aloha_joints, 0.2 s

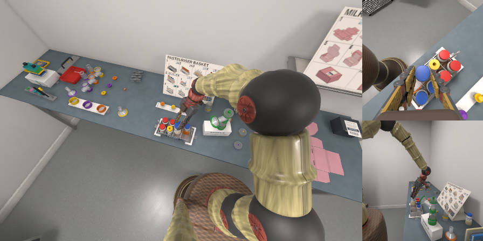R joints -30 5 39 95 31 56 -131, 374 336 180, -35 28 -89, 63 78 -1, 35. Torso joints 283. Base. Camera 39 215 895, 45 14 -88, 30 -95 0
[-0.528, 0.079, 0.672, 1.663, 0.532, 0.976, -2.295, 0.27, 0.283, 0.000, 0.000, 0.000]

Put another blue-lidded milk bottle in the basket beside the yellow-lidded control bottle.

[-0.528, 0.090, 0.686, 1.661, 0.540, 0.952, -2.307, 0.23, 0.283, 0.000, 0.000, 0.000]
